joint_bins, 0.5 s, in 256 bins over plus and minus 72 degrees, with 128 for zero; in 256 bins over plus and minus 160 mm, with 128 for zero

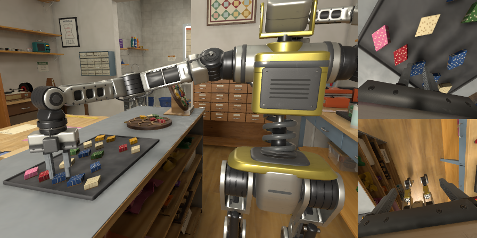R joints 128 29 -101 98 -56 94 -113, 394 -89 295, 0 0 -100, 0 -100 0, 110. L joints 139 109 37 65 105 90 -136, -307 586 26, 0 0 -100, 51 -86 0, 29. Torso joints 418. Base. Camera -755 106 313, 93 28 -24, 29 -96 -1

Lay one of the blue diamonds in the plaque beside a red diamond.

128 128 128 128 128 128 128 255 129 119 127 137 122 132 131 46 128 128 128 128
